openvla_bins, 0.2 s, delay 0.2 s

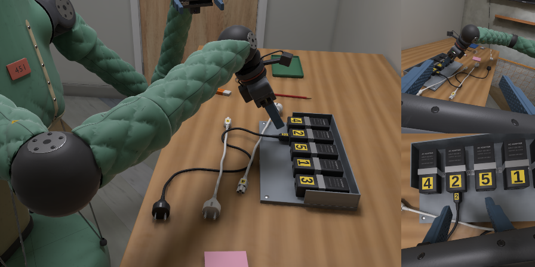R 183 -41 998, 50 73 47, 5 51 -86, 56. L 2 -366 1193, 24 56 -79, -97 14 -19, 110. Camera 576, 1 -86 -51

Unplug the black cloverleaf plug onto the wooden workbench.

132 134 138 128 135 133 103 128 128 128 128 128 128 255
